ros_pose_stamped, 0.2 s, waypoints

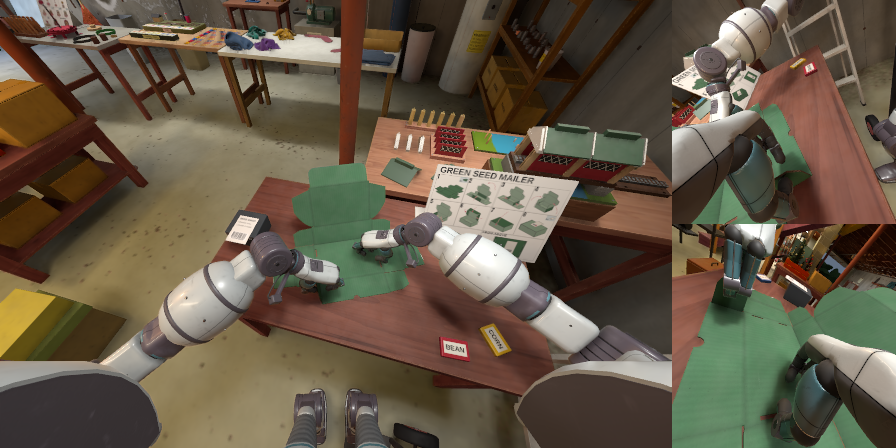R 511 -127 2, 1 3 -100, 39 92 3, 17, tips 24 32 133, 26 84 135, 9 55 93. L 373 39 51, 0 1 -100, -16 99 1, 16, tips 24 -27 133, 27 -73 135, 9 -54 93. Base. Head 0 54. Camera 119 0 744, 59 0 -81, 0 -100 0
right_pose: {position: {x: 0.5114, y: -0.1274, z: 0.0016}, orientation: {x: 0.197, y: 0.980, z: 0.014, w: 0.003}}
right_gripper: {position: 0.0166}
right_thumb: {thumb_x: 0.0236, thumb_y: 0.0321, thumb_z: 0.1327}
right_index: {index_x: 0.0255, index_y: 0.0837, index_z: 0.1349}
right_middle: {middle_x: 0.0085, middle_y: 0.0546, middle_z: 0.0928}
left_pose: {position: {x: 0.3730, y: 0.0388, z: 0.0510}, orientation: {x: 0.082, y: -0.997, z: -0.007, w: 0.001}}
left_gripper: {position: 0.0159}
left_thumb: {thumb_x: 0.0240, thumb_y: -0.0275, thumb_z: 0.1332}
left_index: {index_x: 0.0268, index_y: -0.0733, index_z: 0.1355}
left_middle: {middle_x: 0.0085, middle_y: -0.0542, middle_z: 0.0928}
base: {forward: 0.0000, left: 0.0000, turn_left: 0.000}
head: {pan: 0.000, tilt: 0.942}

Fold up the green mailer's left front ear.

right_pose: {position: {x: 0.5094, y: -0.1266, z: -0.0136}, orientation: {x: 0.198, y: 0.980, z: 0.002, w: 0.001}}
right_gripper: {position: 0.0255}
right_thumb: {thumb_x: 0.0244, thumb_y: 0.0321, thumb_z: 0.1328}
right_index: {index_x: 0.0225, index_y: 0.1005, index_z: 0.1420}
right_middle: {middle_x: 0.0085, middle_y: 0.0545, middle_z: 0.0926}
left_pose: {position: {x: 0.3742, y: 0.0451, z: 0.0499}, orientation: {x: 0.082, y: -0.997, z: -0.003, w: 0.000}}
left_gripper: {position: 0.0136}
left_thumb: {thumb_x: 0.0240, thumb_y: -0.0276, thumb_z: 0.1337}
left_index: {index_x: 0.0274, index_y: -0.0683, index_z: 0.1355}
left_middle: {middle_x: 0.0085, middle_y: -0.0543, middle_z: 0.0929}
base: {forward: 0.0000, left: 0.0001, turn_left: 0.000}
